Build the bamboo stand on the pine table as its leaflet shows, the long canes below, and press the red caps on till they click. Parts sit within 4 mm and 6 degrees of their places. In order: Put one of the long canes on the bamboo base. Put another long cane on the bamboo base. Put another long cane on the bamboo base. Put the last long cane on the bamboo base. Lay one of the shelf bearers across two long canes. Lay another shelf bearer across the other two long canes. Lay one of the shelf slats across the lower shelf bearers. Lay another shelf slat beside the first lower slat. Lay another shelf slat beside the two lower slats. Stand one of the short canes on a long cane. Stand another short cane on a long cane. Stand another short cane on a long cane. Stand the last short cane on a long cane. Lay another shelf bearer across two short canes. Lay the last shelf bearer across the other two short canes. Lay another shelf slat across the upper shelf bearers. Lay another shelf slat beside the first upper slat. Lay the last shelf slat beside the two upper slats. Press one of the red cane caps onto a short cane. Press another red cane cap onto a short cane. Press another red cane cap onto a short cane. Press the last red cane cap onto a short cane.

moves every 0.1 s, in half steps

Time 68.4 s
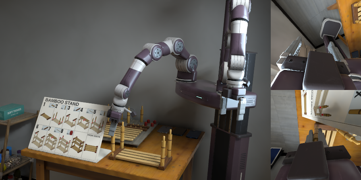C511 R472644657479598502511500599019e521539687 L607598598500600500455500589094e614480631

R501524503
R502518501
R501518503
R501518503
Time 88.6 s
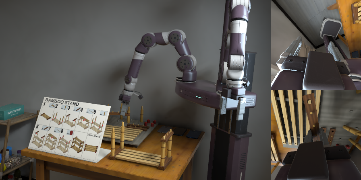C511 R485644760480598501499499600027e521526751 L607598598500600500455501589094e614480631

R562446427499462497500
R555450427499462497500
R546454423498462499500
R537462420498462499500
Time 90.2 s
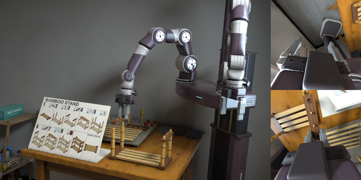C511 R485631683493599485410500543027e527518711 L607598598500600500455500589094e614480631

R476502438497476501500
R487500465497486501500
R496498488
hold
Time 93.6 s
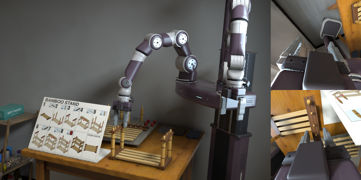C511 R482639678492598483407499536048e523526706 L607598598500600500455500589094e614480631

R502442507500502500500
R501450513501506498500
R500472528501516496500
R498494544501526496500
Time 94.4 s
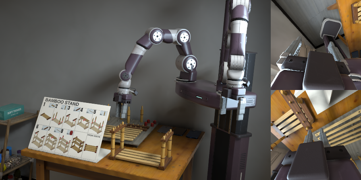C511 R482632695492599487426503567027e524518715 L607598598500600500455500589094e614480631

R497518565502538494500
R497520565502538494500
R496524567504538495500
R498526568504538495500
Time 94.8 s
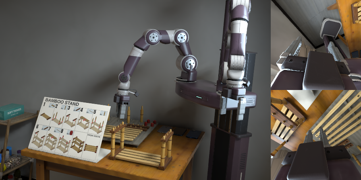C511 R481636707493599490445505583027e521520721 L607598598500600500455500589094e614480631

R496528567501536496500
R496530567501538496500
R496532567504538495500
R496534569504538495500
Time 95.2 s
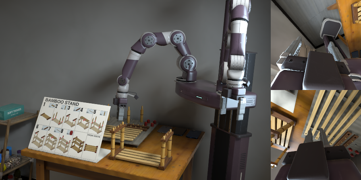C511 R480644724494600493474505596027e517525728 L607598598500600500455500589094e614480631

R496534569504536495500
R496536567504536495500
R496536567501538496500
R496536569501538496500
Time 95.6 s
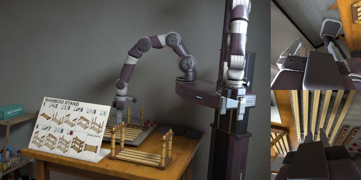C511 R479652738497600495503505600027e512532737 L607598598500600500455500589094e614480631

R496536569504538495500
R495534564504536495500
R497528554503530497500
R497520542503522499500
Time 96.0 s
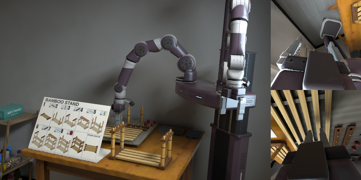C511 R478659751500600497527503596027e509539745 L607598598500600500455500589094e614480631

R500510522503512499500
R500502506502504501500
hold
hold
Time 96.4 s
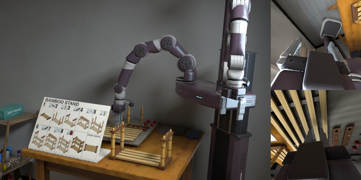C511 R478660753500600498530502595027e509541747 L607598598500600500455500589094e614480631

hold
hold
hold
R503498499
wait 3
R501504498
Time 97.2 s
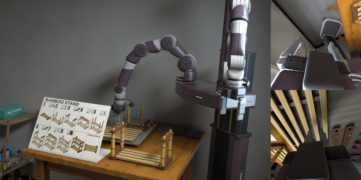C511 R478660753499600498530502595027e509541747 L607598598500600500455500589094e614480631

R501512498
R501518498501500503500
R500520500
R502524501
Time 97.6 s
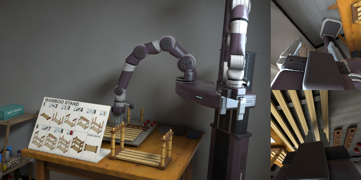C511 R478664752499600498530502595027e508544747 L607598598500600500455500589094e614480631

R500524500
R503520499
R502510501
R502504501
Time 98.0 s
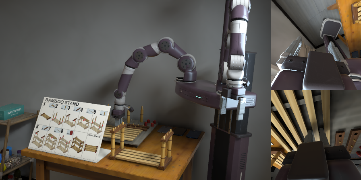C511 R477668752499600498530502595027e508548747 L607598598500600500455500589094e614480631

hold
hold
R503498499500500500473
hold
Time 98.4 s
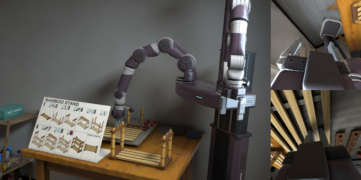C511 R477669752499600498530502595017e507548747 L607598598500600500455500589094e614480631

hold
hold
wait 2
R502472501
R503444499
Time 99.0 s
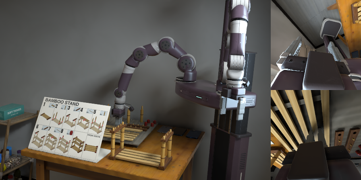C511 R478667752498600498530502595017e508547747 L606598598500600500455500589094e614480631

R504430495
R508428484
R521438456
R534450427501502498500
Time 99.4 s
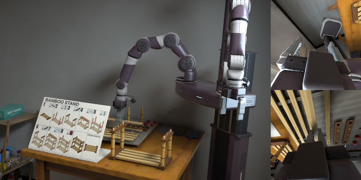C511 R480651746498600499530502595017e511533743 L607598598500600500455501589094e614480631

R541460409e525456439
R545468404499502497500e530464437
R545470402499502497500
R545468402499502497500
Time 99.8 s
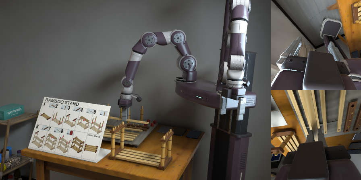C511 R489644725499600500532501595017e517524729 L607598598500600500455500589094e614480631

R545468402
R548470401498502499500
R547470402499504497500
R545470402
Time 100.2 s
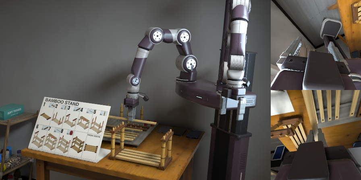C511 R497639706499600500534500594017e525518715 L607598598500600500455500589094e614480631

R545470402
R545470402498502499500
R545468402
R545470404499502497500
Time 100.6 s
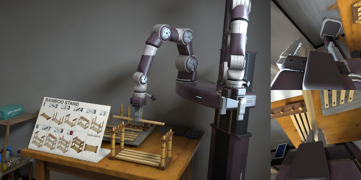C511 R508632682499600500535500594017e533513703 L607598598500600500455500589094e614480631

R541476409
R537486420499502497500
R527508446
R515526471
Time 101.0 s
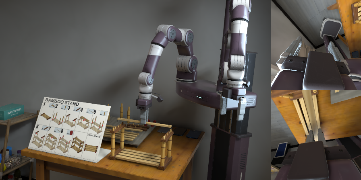C511 R514631668500600501536499593017e539514694 L607598598500600500455500589094e614480631

R506522489
hold
hold
hold
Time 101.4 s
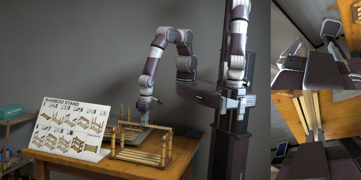C511 R515633667500600500536500593017e538516692 L607598598500600500455500589094e614480631

hold
hold
R500500504
hold
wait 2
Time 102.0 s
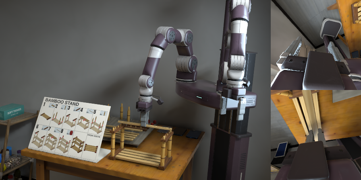C511 R514634667500600500536500593017e538516692 L607598598500600500455500589094e614480631

R502502501501500503500
R502504501
R502506501
R501508503
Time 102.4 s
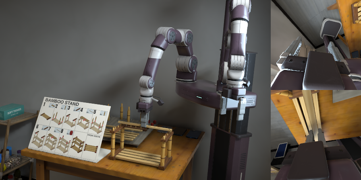C511 R515635667499600500536500593017e538517692 L607598598500600500455500589094e614480631

R501512503
R501512503
R501512503
R499510502
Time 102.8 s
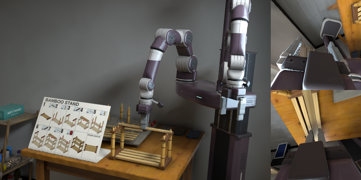C511 R515638667499600500536500593017e537519691 L607598598500600500455500589094e614480631

hold
R501500503
hold
hold
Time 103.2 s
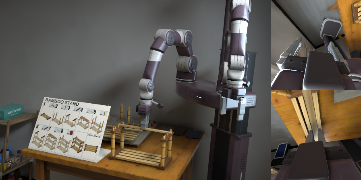C511 R515638667499600500536500593017e537519691 L607598598500600500455500589094e614480631

R501500503500500500521
hold
hold
hold
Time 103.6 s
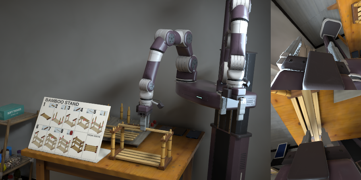C511 R515638667499600500536500593038e537519691 L607598598500600500455500589094e614480631

R501486503
R501460503
R497452507
R492464521
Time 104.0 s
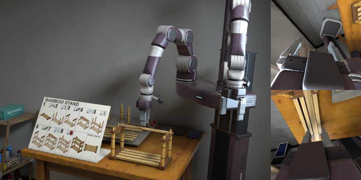C511 R514631668499600500536500593038e539514693 L607598598500600500455500589094e614480631

R483488545
R473510573500498500500
R464526591
R461532599
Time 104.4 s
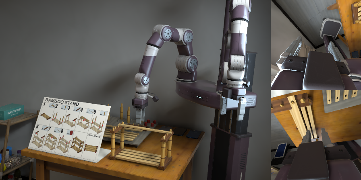C511 R508634684499600500535501594038e534514700 L607598598500600500455500589094e614480631

R461532603502498501500
R462530601
R462532601502498501500
R462532601
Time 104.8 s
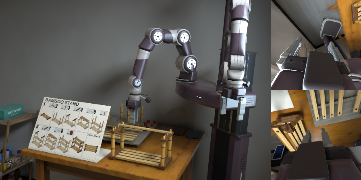C511 R501640703500600500534500594038e525518712 L607598598500600500455500589094e614480631

R459532602501498503500
R459532602e472532569 Le500500500
R461532603502498501500
R462532601502498501500
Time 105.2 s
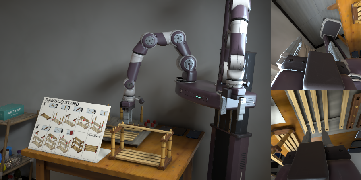C511 R491648727500600499532500595038e517525727 L607598598500600500455500589094e614480631

R460532600
R459532602501498503500
R459530602
R462532601502498501500
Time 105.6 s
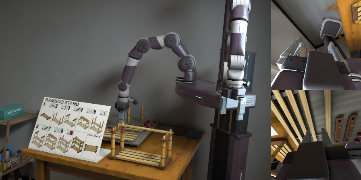C511 R483655749500600499531501595038e512534742 L607598598500600500455500589094e614480631

R466528590
R472522575
R481514551
hold
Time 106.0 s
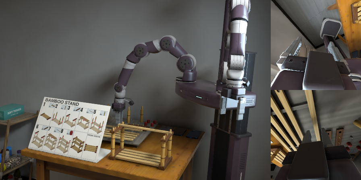C511 R478660762500600499531501595038e510541752 L607598599500600500455500589094e614480631

hold
R500498500
hold
hold
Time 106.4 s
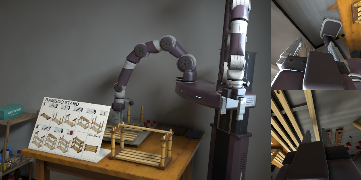C511 R477660762500600500531500595038e510542752 L607598598500600500455500589094e614480631

R502504501501498503500
R500508500500498504500
R501510498
R503510499499500502500
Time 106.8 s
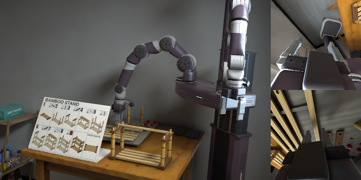C511 R477662762498600500530500595038e510543752 L607598598500600500455500589094e614480631

R502512501
R502514501
R500520500
R500524500
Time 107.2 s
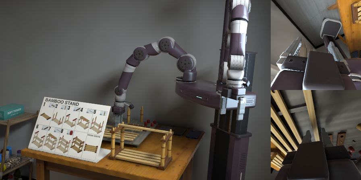C511 R477666763498600500530501595038e509546753 L607598598500600500455500589094e614480631

R503518499
R502510501
hold
hold
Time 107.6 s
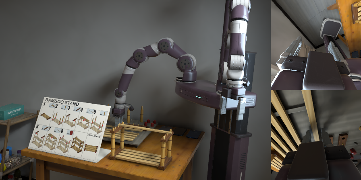C511 R477669763498600500530501595038e509549753 L607598598500600500455500589094e614480631

R501498498501500503462
R501498498
R502498501500500500500
R502498501
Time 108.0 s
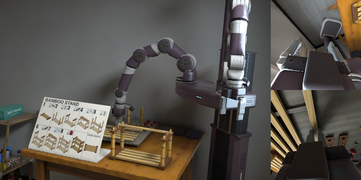C511 R477669763497600500530501595017e509549753 L607598598500600500455500589094e614480631

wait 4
R503498499
hold
hold
hold
R503472499
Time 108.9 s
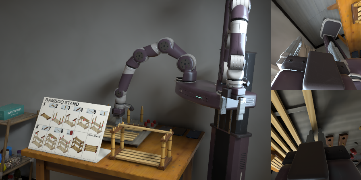C511 R477669762497600500530501595017e509549753 L607598598500600500455500589094e614480631

R503448497
R505440491
R508442478
R516446451
